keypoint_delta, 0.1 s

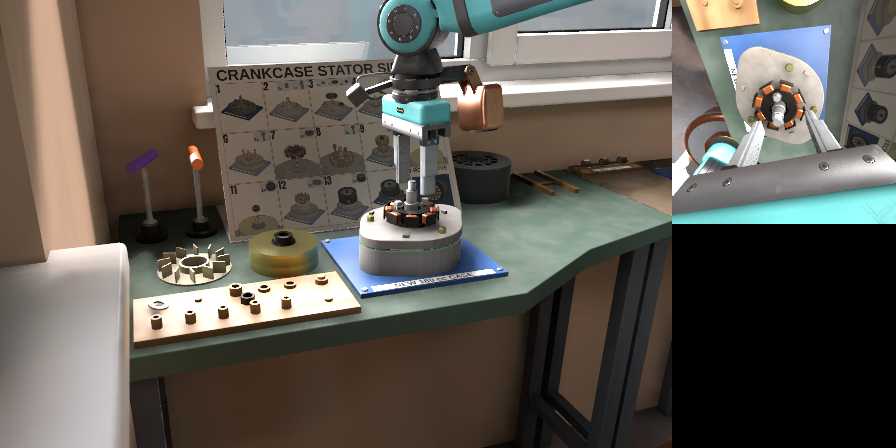R 115 271 873, 4 100 0, -43 2 90, 58. Base. Camera 396, 0 36 93, 100 1 0

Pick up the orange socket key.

R503499500484501529511499471
